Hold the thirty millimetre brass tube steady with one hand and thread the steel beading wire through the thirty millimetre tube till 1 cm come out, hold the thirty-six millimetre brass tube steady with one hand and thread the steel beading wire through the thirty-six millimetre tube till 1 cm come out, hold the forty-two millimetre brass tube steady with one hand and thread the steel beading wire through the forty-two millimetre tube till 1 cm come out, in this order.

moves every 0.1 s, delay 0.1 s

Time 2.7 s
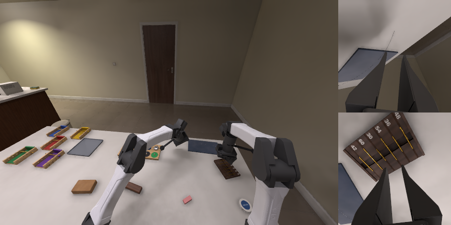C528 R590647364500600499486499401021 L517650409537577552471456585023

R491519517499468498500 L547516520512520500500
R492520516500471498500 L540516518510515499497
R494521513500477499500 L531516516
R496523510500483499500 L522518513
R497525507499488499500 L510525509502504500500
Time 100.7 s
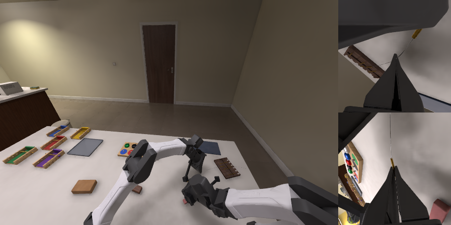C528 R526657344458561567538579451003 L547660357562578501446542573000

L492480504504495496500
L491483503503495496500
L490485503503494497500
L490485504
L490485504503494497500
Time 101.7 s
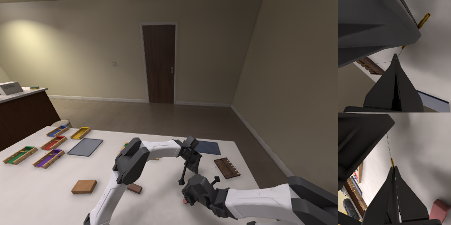C528 R526657344458561567538579451003 L540658354563578505442542570000

hold
hold
hold
hold
R503503500500501500500 L493493502500499501500
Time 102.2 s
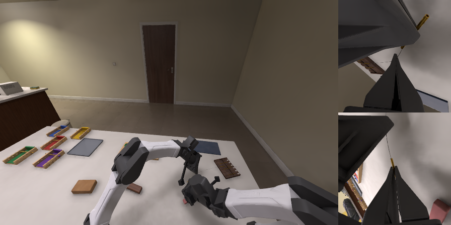C528 R526657344458562567538579451003 L540658354563577506442542570000

R503503500500502501500 L489498498499500503500
R503503500499502501500 L486500496498500505500
L485501495498500506500
L485501494498500506500
R503503500499502501500 L486500495498501505500
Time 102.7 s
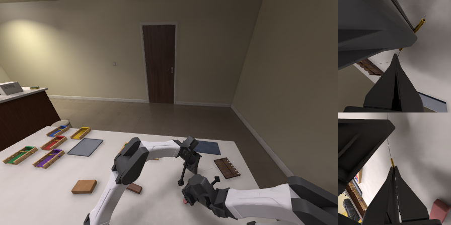C528 R526657344458561567537579451003 L539659353561579505442541570000

L488499497
L490498498
L491497499500500502500
hold
hold
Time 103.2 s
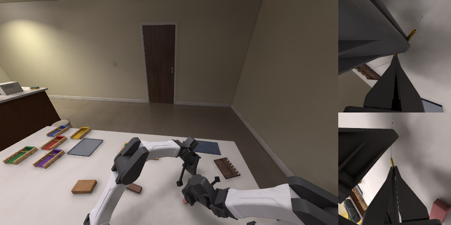C528 R526657344458562567537579451003 L537660352559581503441541569000

hold
hold
hold
hold
hold
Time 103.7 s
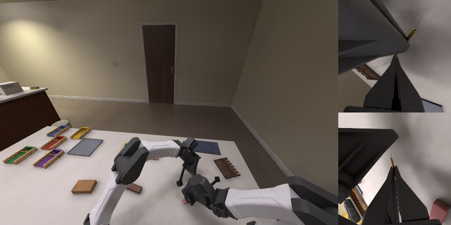C528 R526657344458562567537579451003 L537660352559581503441541569000

hold
hold
hold
hold
hold
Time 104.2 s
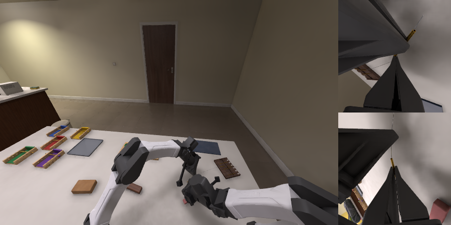C528 R526657344458562567537579451003 L537660352559581503440541569000

hold
hold
hold
hold
hold
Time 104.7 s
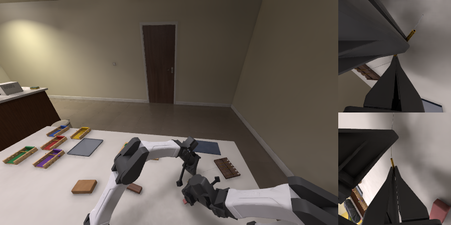C528 R526657344458562567537579451003 L537660352558581503440541569000

hold
hold
hold
hold
hold
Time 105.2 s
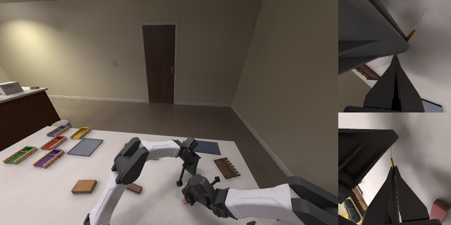C528 R526657344458562567537579451003 L537660352558581503440541569000

hold
hold
hold
hold
hold
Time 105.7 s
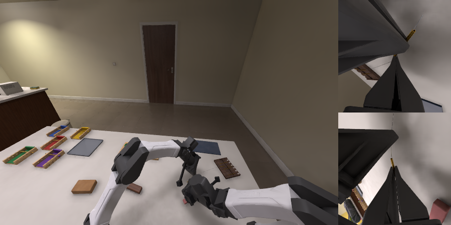C528 R526657344458562567537579451003 L537660352558581503440541569000

hold
hold
L499494505503500499500
L504492509505500496500
L507490512506500495500
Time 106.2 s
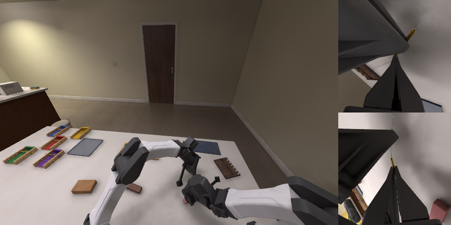C528 R526657344458562567537579451003 L537660352558581503440541569000

L509489513507500494500
L510488514507500493500
L509488514507500494500
hold
L505491510505500496500
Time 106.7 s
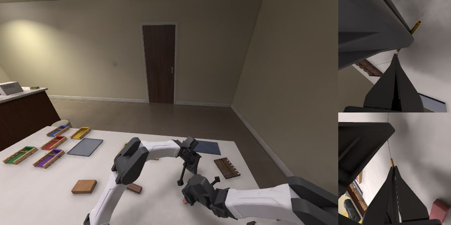C528 R526657344458562567537579450003 L539659353561579505442541570000

hold
hold
hold
hold
R501501501500503503500 L501492504502501497500
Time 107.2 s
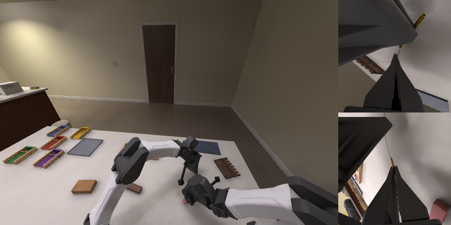C528 R526657344458562567537579450003 L540658354563578506443541571000

R500499502500504505500 L501492502501501497500
R499498503500504507500 L501492501500502497500
R498497503500505508500 L501492500
hold
R499499502
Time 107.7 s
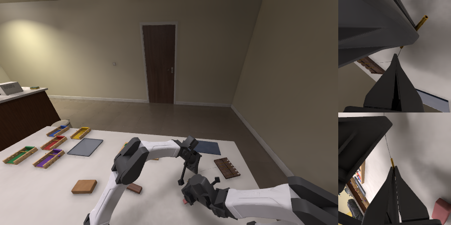C528 R526656344457560567533580450003 L540658354563577505443541571000

hold
hold
hold
R501502501500502502500 L496495499499501499500
R502503500499503502500 L493497496498501501500
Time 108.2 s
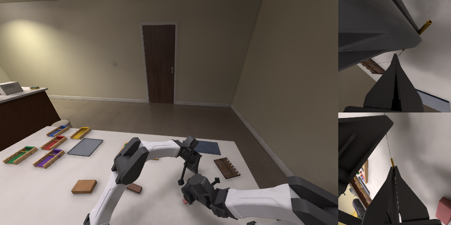C528 R525656345456559568530581449003 L540658354563577505444542571000

R502503500498503502500 L491498494497501502500
R503504500498504503500 L489499493496501503500
R503504500498504503500 L488500491496501504500
R503504499498504503500 L488500491495501504500
R503504499498504503500 L489499491
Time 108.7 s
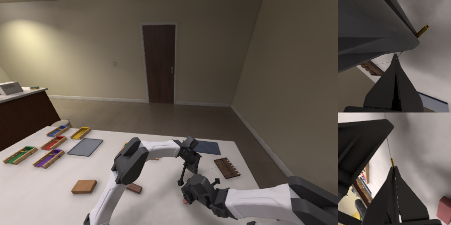C528 R525656345456559568527581448003 L539659353562578503443542571000

R503504499498504503500 L490499492496501503500
L491498493
hold
hold
R503503500499502501500
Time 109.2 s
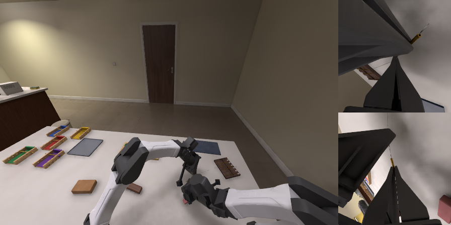C528 R525656344456559568524580446003 L537660351560580501442542570000

hold
hold
hold
hold
hold
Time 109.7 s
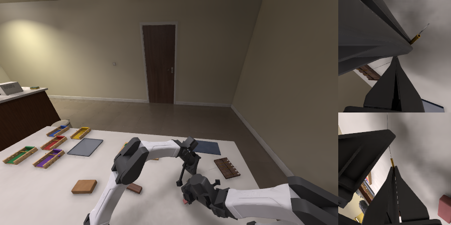C528 R525656344456559568523580445003 L537660351559580501442542569000

L496496498499501500520
L496496499
hold
L496495499
L493494501498502501500
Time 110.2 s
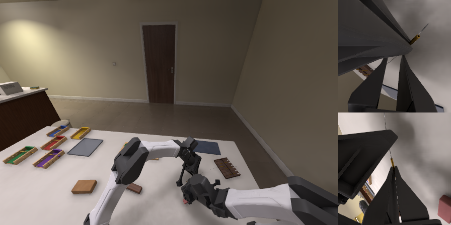C528 R525656344456559568523580445003 L537660351559581501442542569020

L488490502498503502503
L480479505498504503500
R503504499498501500500 L472468509498505504505
R506511496493501495500 L468468513498507508500
R509518492486500491500 L463471514496510511505
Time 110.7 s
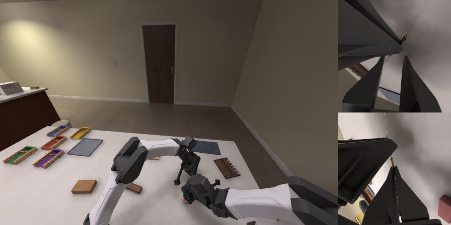C528 R525656344456559568523580445003 L533659352556583498441541569028

R511521490480499486500 L458470515496511515500
R510518491475499483500 L455471516496512517504
R509514493474498482500 L460476522498510515500
R509512493473498481500 L468479527500508512500
R512514491473498480500 L475485523501505509500
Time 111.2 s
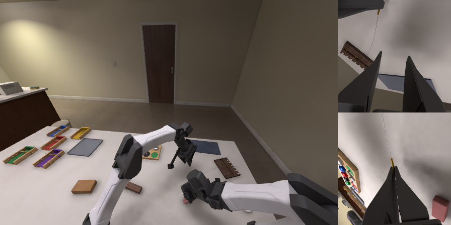C528 R527659344463573558532569434003 L525644361549587496444535575037

R514515489472498480500
R515514489472498480500 L485503503
R514512490473498481500
R509510495475499483500
R505508499478499486500
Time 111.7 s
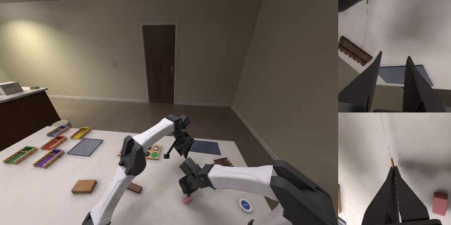C528 R528661345478590537542543420003 L520638367545589497445531578037

R502508501482499489500 L496509502499501503500
R502508502487500492500
R502509499 L498507503
R503510497493499496500 L498507503
R504513496
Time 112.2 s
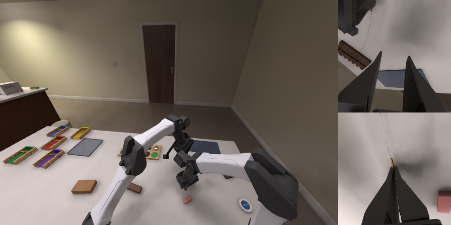C528 R528663347489597521545524414003 L519639366544590495445531578037

R504514496
R504513497
hold
R503511497
hold
